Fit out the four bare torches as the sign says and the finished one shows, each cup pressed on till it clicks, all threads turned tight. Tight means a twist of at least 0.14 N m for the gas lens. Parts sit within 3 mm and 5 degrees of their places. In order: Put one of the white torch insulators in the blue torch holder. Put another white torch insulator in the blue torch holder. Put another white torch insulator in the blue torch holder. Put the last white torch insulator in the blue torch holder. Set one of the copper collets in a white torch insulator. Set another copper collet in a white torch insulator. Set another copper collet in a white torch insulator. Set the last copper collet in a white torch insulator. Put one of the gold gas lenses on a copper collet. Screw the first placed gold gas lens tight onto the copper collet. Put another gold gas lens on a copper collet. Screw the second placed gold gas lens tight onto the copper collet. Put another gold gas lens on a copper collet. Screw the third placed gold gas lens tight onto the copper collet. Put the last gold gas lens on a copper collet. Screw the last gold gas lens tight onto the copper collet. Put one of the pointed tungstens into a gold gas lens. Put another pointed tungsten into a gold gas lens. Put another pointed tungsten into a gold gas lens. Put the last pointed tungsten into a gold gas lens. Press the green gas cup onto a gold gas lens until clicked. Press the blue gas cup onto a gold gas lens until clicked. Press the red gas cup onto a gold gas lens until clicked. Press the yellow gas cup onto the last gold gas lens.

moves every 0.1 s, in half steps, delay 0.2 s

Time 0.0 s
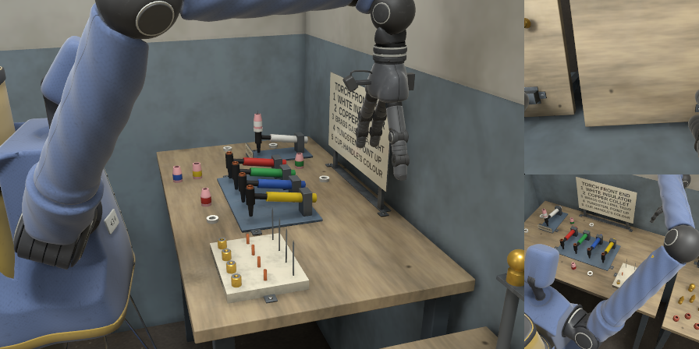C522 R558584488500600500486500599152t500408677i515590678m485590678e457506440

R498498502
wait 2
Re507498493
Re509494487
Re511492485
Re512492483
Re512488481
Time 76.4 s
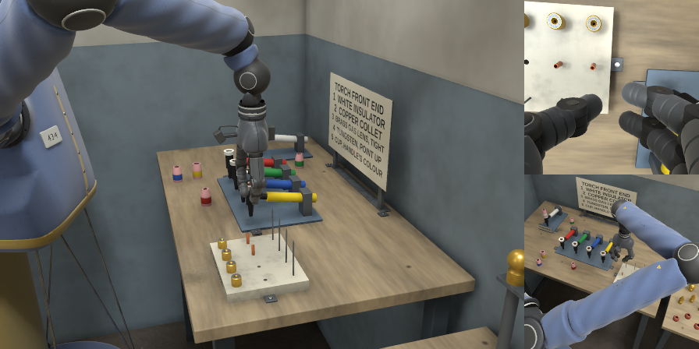C522 R494619513498600504475496597016t500480677i515518678m485518678e437503420

R506538452
R500530476498500498500
R499516494
hold
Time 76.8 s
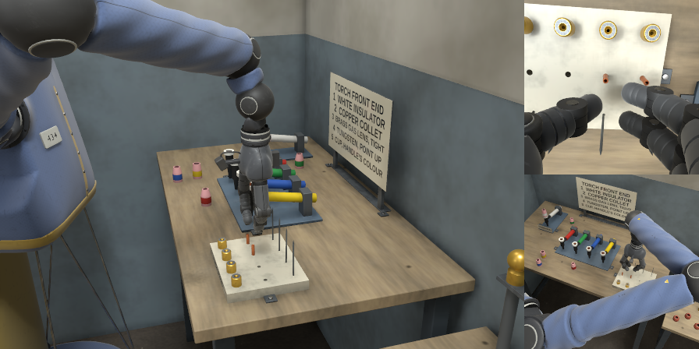C522 R495626500499600503474497597016t500480677i515518678m485518678e434508414

hold
hold
R498510502
R498524502
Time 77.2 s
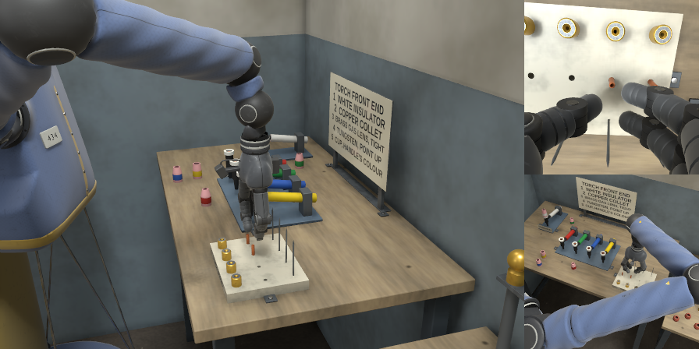C522 R495629499500600503474497597016t500480677i515518678m485518678e434510413

R498532502
R498532502t500504500i500496500m500496500e512518501
R498528502t500505500i500495500m500495500e510514501
R498522502t500505500
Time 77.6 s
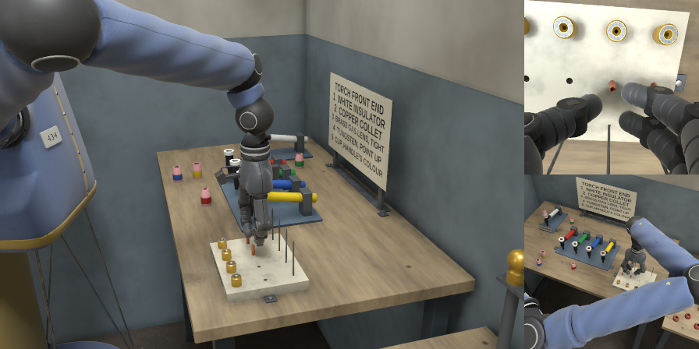C522 R495633499499600502474497597016t500480677i515518678m485518678e436512413

R498512502t500505500i500495500m500495500
Rt500505500i500495500m500495500
Rt500505500i500495500m500495500
Rt500505500i500495500m500495500
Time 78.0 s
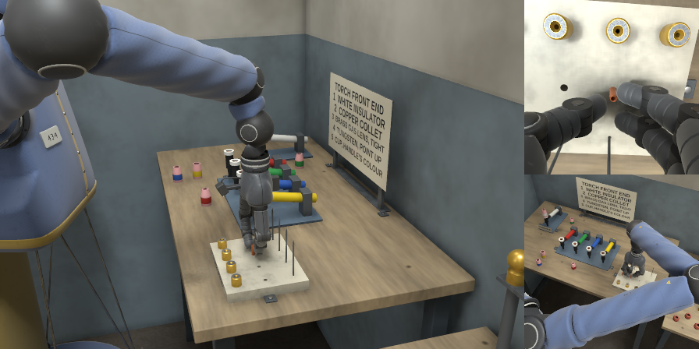C522 R495639498499600502474497597005t500486677i515513678m485513678e437514413

Rt500501499i500499499m500499499
Rt500503498i500497498m500498499
hold
Rt500505498i500495498m500497499
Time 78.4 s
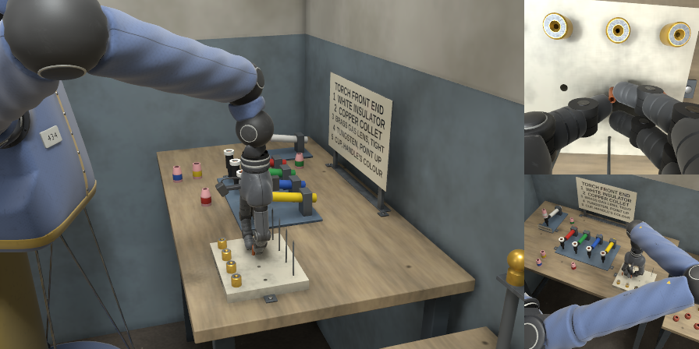C522 R495639498500600503474497597000t500489677i515511679m485508678e437514413

hold
Rt500504499
hold
hold
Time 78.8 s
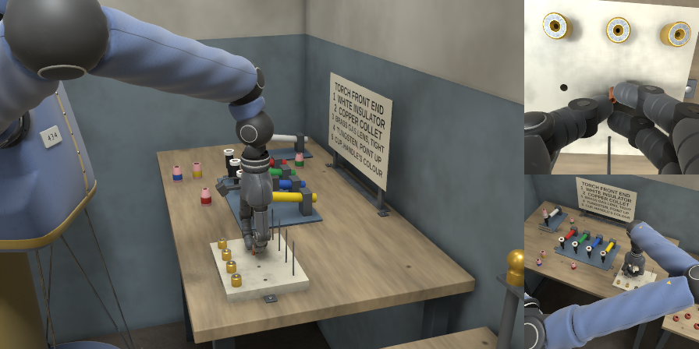C522 R495639498500600503474497597000t500490676i515511678m485506677e437514413

R498482502
R498466502
R498448502
R497438506e484472503
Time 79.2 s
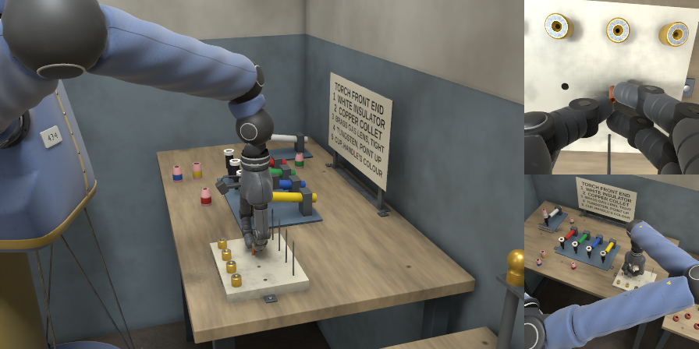C522 R496637498500600503474497597000t500490676i515511678m485506677e437514413

R496436522e489466513
R492442542e502468526
R490446567e515470539
R487448585e524468550
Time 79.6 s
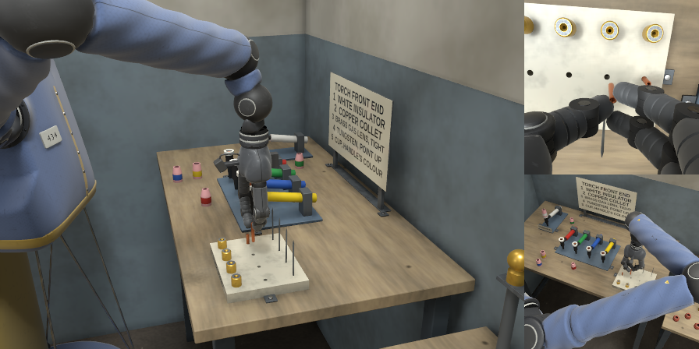C522 R495623503500600503474497597000t500490676i515511678m485506677e434506416

R484454595e529468559
R484458597e531472561
R483462599e531476563
R483464599e529478565
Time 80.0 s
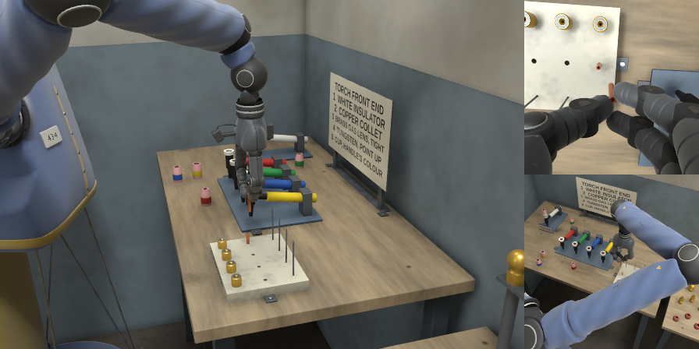C522 R492614522500600502474498597000t500490676i515511678m485506677e440498429

R483466601e528478569
R483468603e528480571
R481470603e528482571
R481474603e528486573
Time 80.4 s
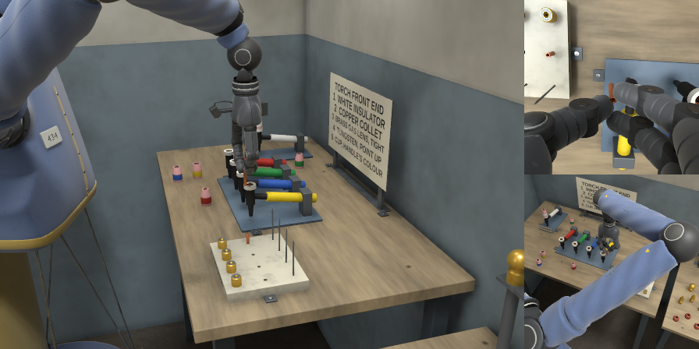C522 R489607543500600502474498597000t500490676i515511678m485506677e446492445

R483476603e528488577
R483478603e525490578
R483480603e523492580
R483486605e523494582
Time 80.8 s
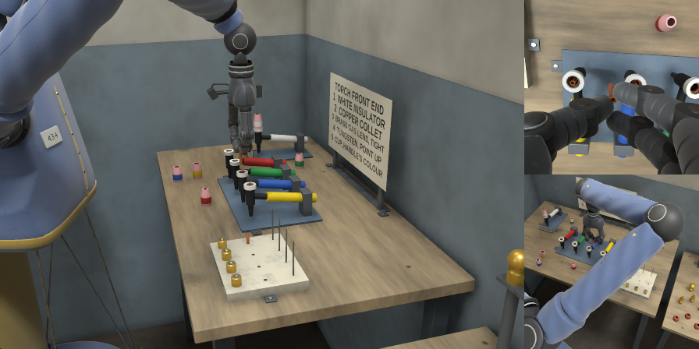C522 R486602562499600502474498597000t500490676i515511678m485506677e450489458

R483494601e523500580
R484502591e522504574
R488512565
R491516537
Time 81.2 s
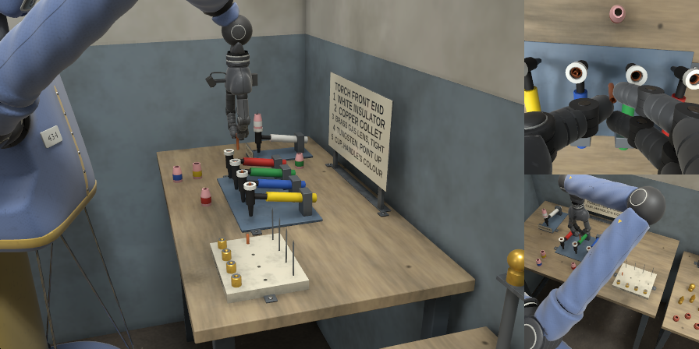C522 R483601586499600502474498597000t500490676i515511678m485506677e456486481

R495512516
hold
hold
hold
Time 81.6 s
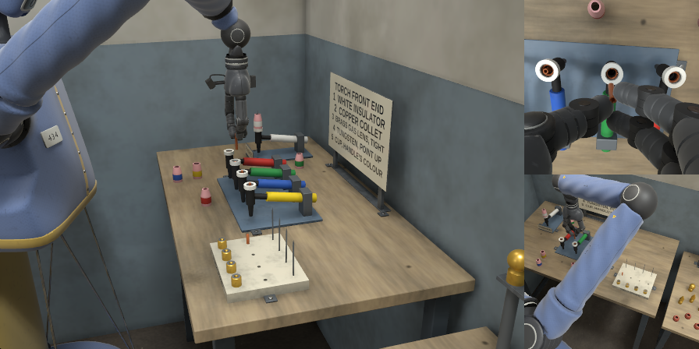C522 R482603591499600502474498597000t500490676i515511678m485506677e458488485

R494516501502500502500
R492534501
R494542499502500504500
R494540501
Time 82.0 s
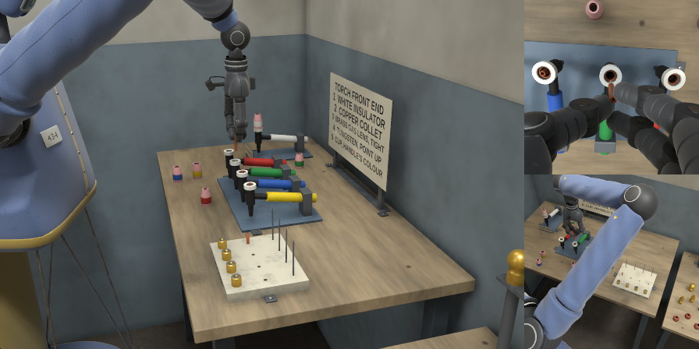C522 R481606591498600503474496597000t500490676i515511678m485506677e459489484

R496534502
R496526502e510514505
R498524502
R498522502
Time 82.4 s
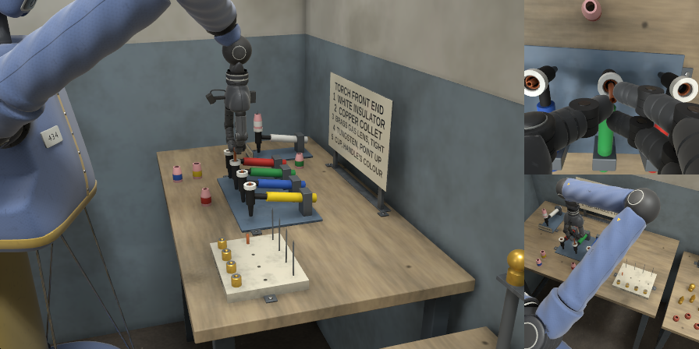C522 R481614591497600504474495597000t500490676i515511678m485506677e463495484

R498512502
hold
hold
R498498502t500502499
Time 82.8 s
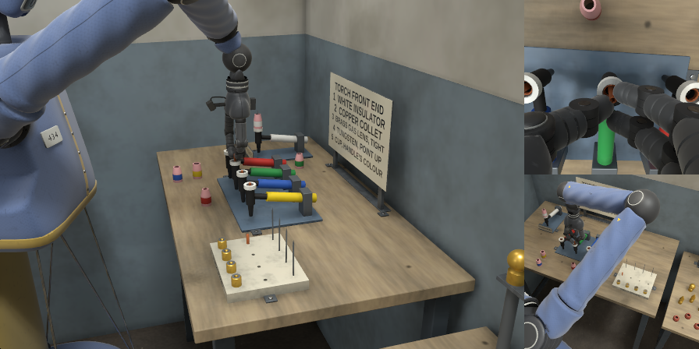C522 R481618591497600504474495597000t500490676i515511678m485506677e464497485

Rt500501500i500499500
Rt500499500i500501500m500501500
Rt500498500i500502500m500503500
Rt500496500i500503500m500504500
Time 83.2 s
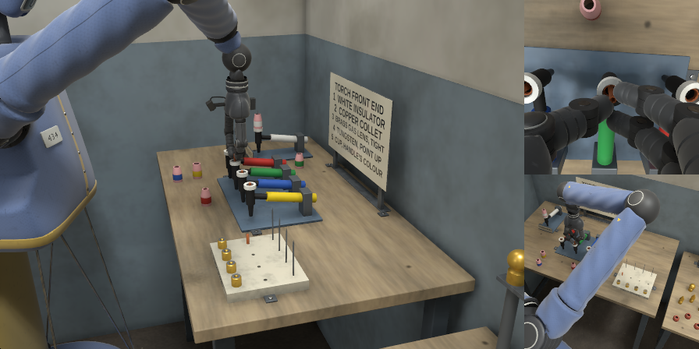C522 R481618591497600504474495597000t500490676i515511678m485506677e465497485

Rt500495500i500504500m500505500
Rt500492500i500507500m500509501
Ri500505500m500508501
Rm500507501
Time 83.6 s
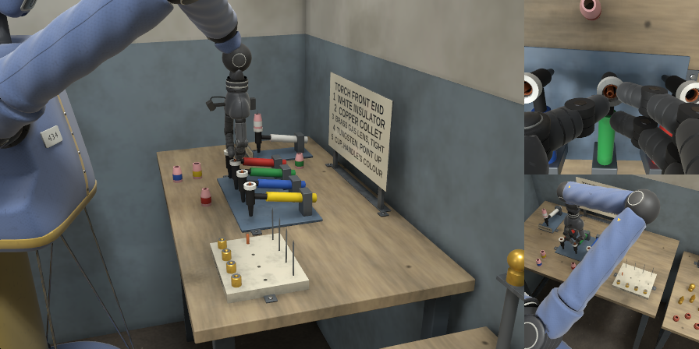C522 R481618591497600504474495597007t500484676i515516678m485511677e465497485

hold
R498496502
R498484502
R500470496t500499500m500501500
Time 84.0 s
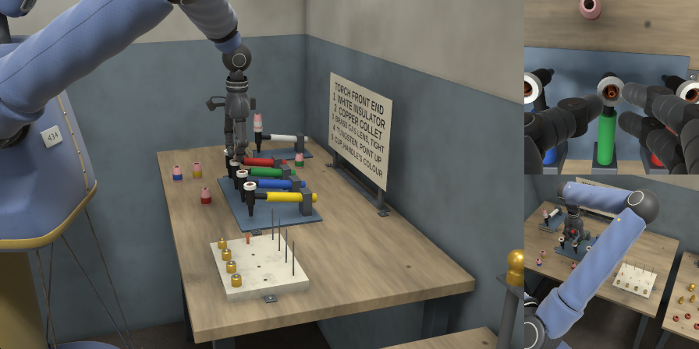C522 R481618591497600504474495597016t500480676i515519678m485518678e464497485

R504462474
R506464448e476480450
R509472422
R512480409
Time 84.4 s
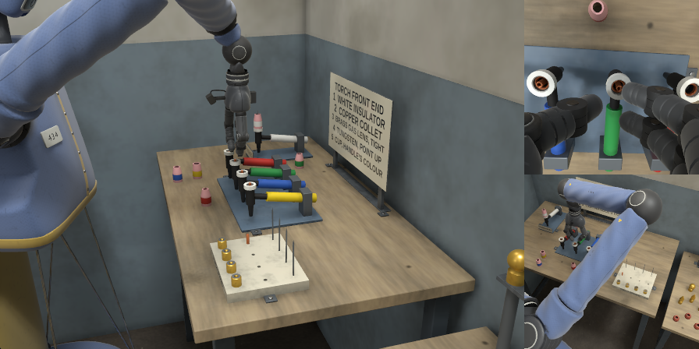C522 R482612587497600504474495597017t500480676i515519678m485519678e462495482

R512490403498500500500e473500415
R515498401e471500419
R515502401498500498500e471506419
R513504401e471510417
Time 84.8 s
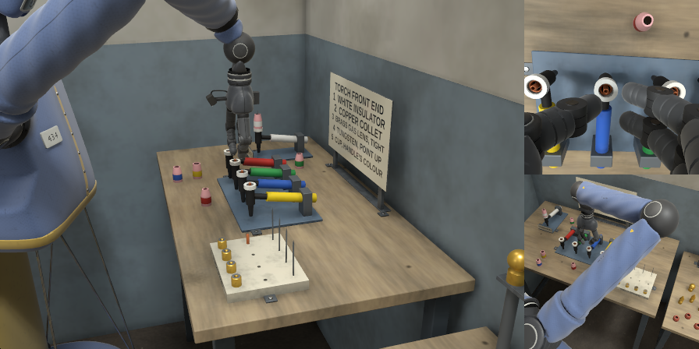C522 R485609564497600504474495597017t500479676i515519678m485519678e454493460

R513510401e471514421
R512512403
R512518405
R514522405496502498500e472522431
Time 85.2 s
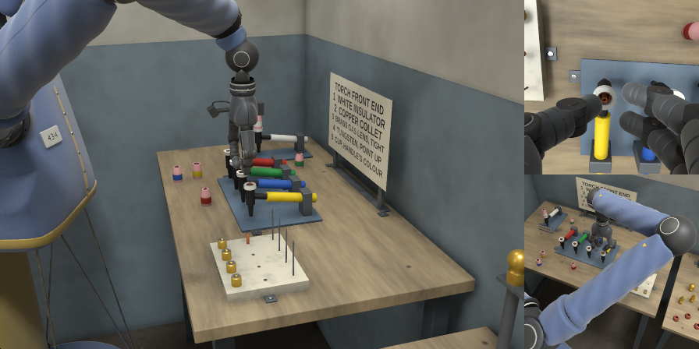C522 R488611542498600504474495596017t500479676i515519678m485519678e447495442

R514528407e471522435
R512534411e473528437
R509544420e481536442
R508550434e490538453
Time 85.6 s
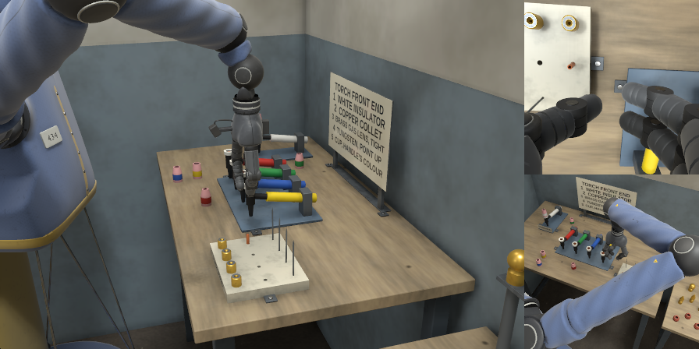C522 R491618521499600503475497597017t500479676i515519678m485519678e441501427

R503546460e498532472
R501536484
R498518498
hold
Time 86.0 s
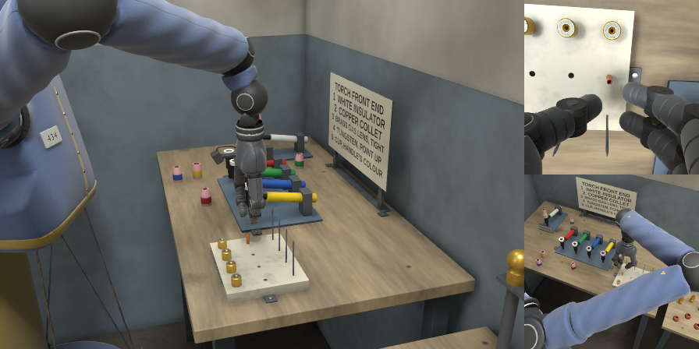C522 R492628511499600503475497597017t500479676i515519678m485519678e440507421

hold
hold
R500510502500498498500
R498524502
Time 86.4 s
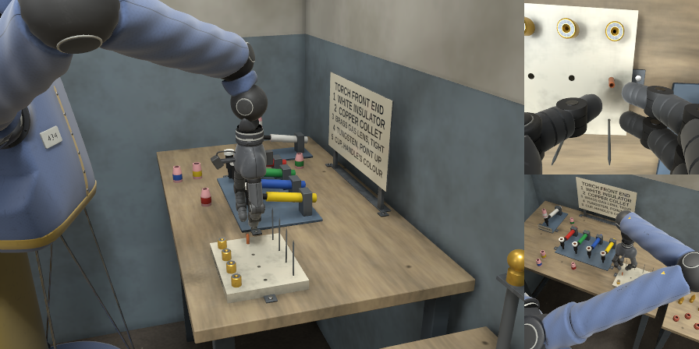C522 R492629511499600503475497597017t500479676i515519678m485519678e440507421

R498532502
R498532502t500503500i500495499m500496500
R498530504t500504500i500494499
R498524504t500504500i500494500m500496500e510512503
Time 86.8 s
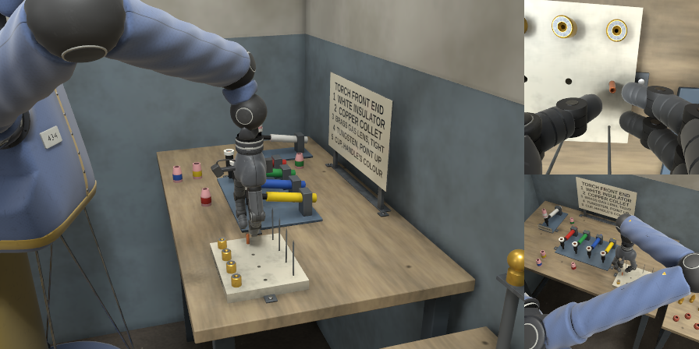C522 R492635511500600503474497597016t500480676i515518678m485518678e442511420

R498510502t500504500i500495500m500495500e504504502
Rt500504500i500496500e502504498
Rt500504500i500495500m500495500
Rt500504500i500495500m500495500
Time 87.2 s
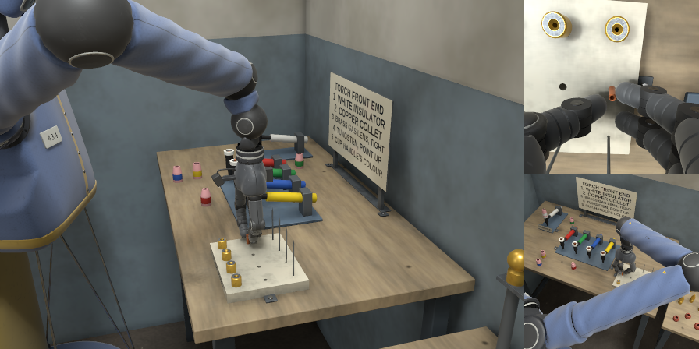C522 R492639511500600503474497597006t500484676i515512678m485514678e443512421

R500498502t500504500m500495500
Rt500499500i500499499m500499500
Rt500502499i500497498m500499499
Rt500504498i500495498m500499499
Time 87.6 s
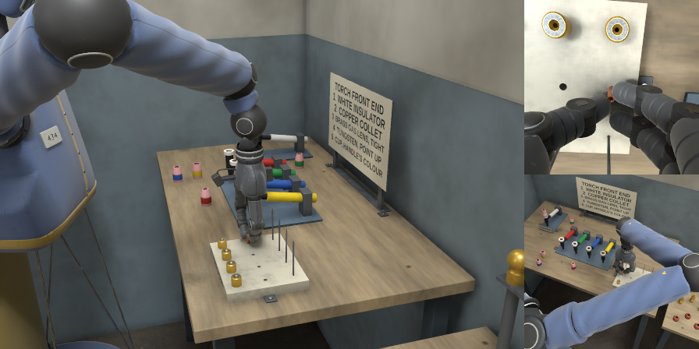C522 R492639511500600503474497597000t500488677i515510679m485508678e443512421

Ri500496498
Ri500495498m500498499
hold
hold
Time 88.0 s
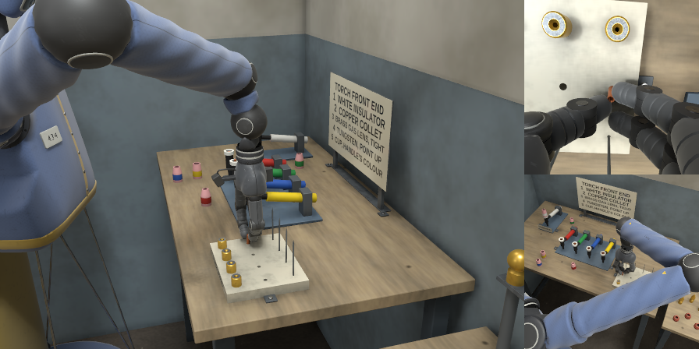C522 R492639511500600503474497597000t500489676i515509678m485507677e443512421

R498482502
R498462502
R498438504
R497422508e478462504
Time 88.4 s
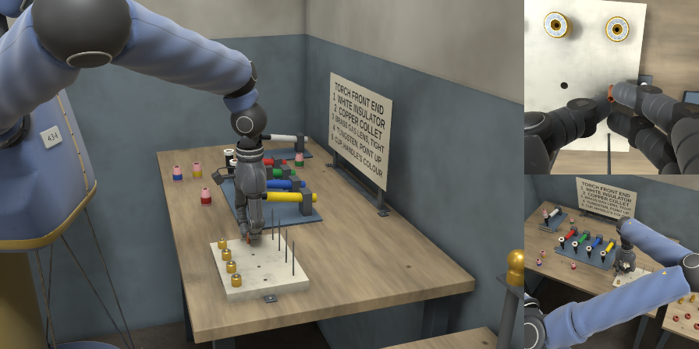C522 R492635511500600503474497597000t500489676i515509678m485506676e442511420

R495414530t500502499i500496499m500501500
R489414555t500501500i500497499m500502501
R485428579
R484442593m500501501e520460566
